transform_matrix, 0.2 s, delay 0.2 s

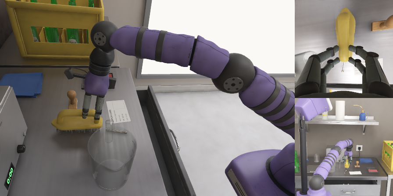R 331 648 989, -9 18 -98, 99 -8 -11, 21, tips 18 -18 146, 18 18 146, -18 19 146, -18 -18 146. Camera -138 638 1442, 73 -27 -63, -23 -96 14
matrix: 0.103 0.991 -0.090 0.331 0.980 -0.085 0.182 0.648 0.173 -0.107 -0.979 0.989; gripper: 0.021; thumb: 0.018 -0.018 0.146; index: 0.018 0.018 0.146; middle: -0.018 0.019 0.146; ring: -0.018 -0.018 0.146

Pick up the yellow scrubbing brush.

matrix: 0.229 0.971 -0.067 0.333 0.958 -0.213 0.192 0.605 0.172 -0.108 -0.979 0.984; gripper: 0.006; thumb: 0.018 -0.006 0.142; index: 0.018 -0.001 0.139; middle: -0.018 0.000 0.139; ring: -0.018 0.000 0.138
